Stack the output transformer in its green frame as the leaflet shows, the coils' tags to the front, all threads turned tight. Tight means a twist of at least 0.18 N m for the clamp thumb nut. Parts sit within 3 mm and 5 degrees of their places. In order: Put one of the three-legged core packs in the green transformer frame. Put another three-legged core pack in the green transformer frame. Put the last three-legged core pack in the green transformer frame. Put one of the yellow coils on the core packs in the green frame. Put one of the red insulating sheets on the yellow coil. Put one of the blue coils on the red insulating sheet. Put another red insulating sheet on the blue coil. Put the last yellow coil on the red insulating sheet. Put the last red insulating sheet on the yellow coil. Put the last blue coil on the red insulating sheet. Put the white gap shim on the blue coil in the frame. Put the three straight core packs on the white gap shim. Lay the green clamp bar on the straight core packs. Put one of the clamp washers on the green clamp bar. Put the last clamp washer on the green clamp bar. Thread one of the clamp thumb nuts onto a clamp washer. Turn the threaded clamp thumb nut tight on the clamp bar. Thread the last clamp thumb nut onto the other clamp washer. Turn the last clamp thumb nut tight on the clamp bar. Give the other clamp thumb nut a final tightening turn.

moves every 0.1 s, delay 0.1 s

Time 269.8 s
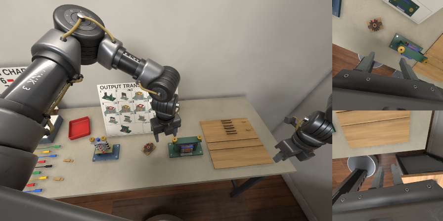C548 R608639310500600500598500522022e644545268 L491639334500600500593500536070e441535342

L466498491
L482499495500499500500
hold
L499500500
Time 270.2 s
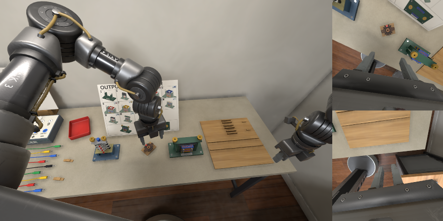C548 R608639310500600500598500522022e644545268 L482638331500600500592500538070e432534342

hold
hold
hold
hold
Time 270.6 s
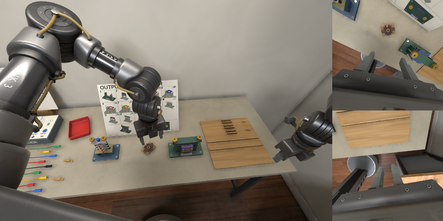C548 R608639310500600500598500522022e644545268 L482638331500600500593500538070e432534342

hold
hold
hold
hold
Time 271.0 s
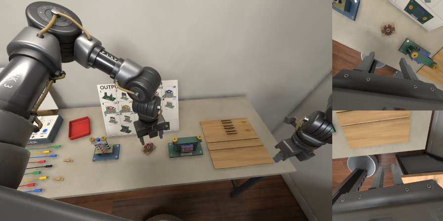C548 R608639310500600500598500522022e644545268 L482638331500600500593500538070e432534342

hold
hold
hold
hold
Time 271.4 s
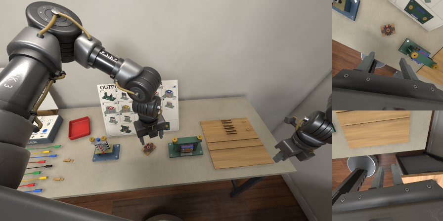C548 R608639310500600500598500522022e644545268 L482638331500600500593500538070e432534342

done
